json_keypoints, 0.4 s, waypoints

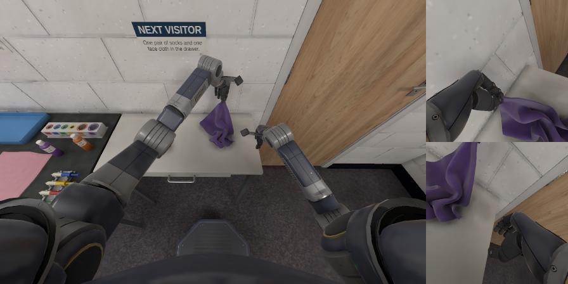R 505 -214 887, 3 0 -100, 98 -18 3, 40, tips 15 19 124, 21 74 125, 4 75 125, -13 74 122, -27 77 109. L 697 -52 989, 0 0 -100, -91 43 0, 0, tips 16 -39 125, 22 -50 126, 5 -52 127, -13 -48 122, -27 -48 109. Base. Head 0 55. Camera 108 -1 1459, 57 0 -82, 0 -100 0
{"right": {"points": [501.2, -213.6, 1007.4, 475.4, -208.6, 886.5, 534.5, -219.3, 888.4], "thumb": [14.5, 19.3, 124.2], "index": [21.0, 74.0, 125.2], "middle": [3.6, 74.8, 125.0], "ring": [-12.7, 74.4, 122.0], "little": [-27.3, 76.8, 109.1]}, "left": {"points": [697.4, -51.7, 1108.8, 687.9, -48.0, 988.8, 706.0, -56.5, 988.8], "thumb": [15.6, -39.4, 125.1], "index": [22.1, -49.8, 125.5], "middle": [5.4, -52.0, 127.2], "ring": [-13.0, -47.6, 121.6], "little": [-27.2, -48.5, 109.4]}, "base": [0.0, 0.0, 0.000], "head": [0.001, 0.961]}

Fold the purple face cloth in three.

{"right": {"points": [499.4, -214.4, 1008.1, 474.2, -209.2, 887.1, 533.4, -220.0, 889.3], "thumb": [14.6, 19.2, 124.2], "index": [21.0, 73.8, 125.0], "little": [-27.2, 76.8, 109.1]}, "left": {"points": [696.0, -52.8, 1108.8, 686.6, -49.2, 988.8, 704.7, -57.7, 988.8], "thumb": [18.8, -71.7, 109.5], "index": [18.7, -31.6, 117.0], "middle": [5.1, -40.4, 121.2], "ring": [-13.0, -47.5, 121.6], "little": [-27.1, -48.4, 109.4]}, "base": [0.1, 0.2, 0.000]}
